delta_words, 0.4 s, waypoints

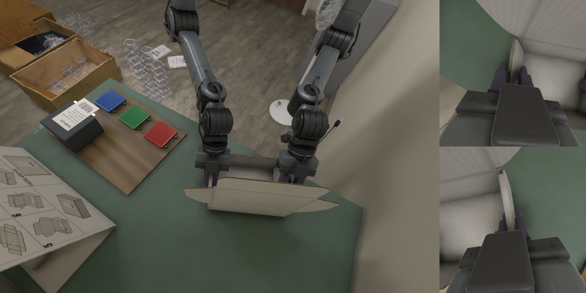R 17 594 220, -4 85 -52, -100 0 8, 13. L 243 560 196, -5 84 -54, -100 0 9, 30. Base. Camera 1457, 7 85 52, 100 -8 0

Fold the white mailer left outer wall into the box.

R down 5 away 1 tipnear 2 close 9 L right 3 down 27 tipaway 0 close 30 B500500500
